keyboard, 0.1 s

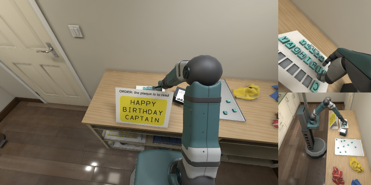R 166 700 589, -3 100 -5, 4 5 100, 17, tips 15 24 124, 15 69 125, 6 44 74. Base. Camera 747, 0 77 64, 100 0 0

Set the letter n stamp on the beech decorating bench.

> d3 r17 w1 x1
